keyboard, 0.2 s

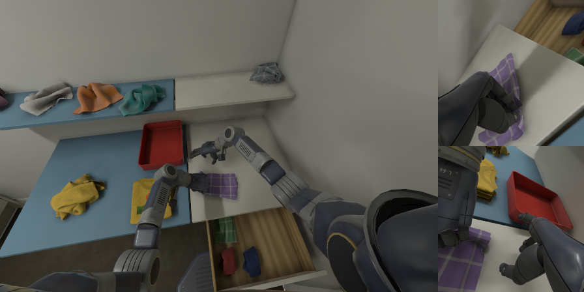R -57 712 451, -2 100 -7, -97 0 25, 96, tips 14 21 124, 25 135 106, 4 142 112, -12 71 122, -28 105 102. L -79 772 325, 6 98 17, -100 6 0, 0, tips 13 -33 124, 17 -47 124, 4 -46 125, -12 -47 122, -27 -49 109. Base. Head -10 52. Camera 1549, 0 79 61, 100 0 0

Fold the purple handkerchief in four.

R> d7 e3 x1
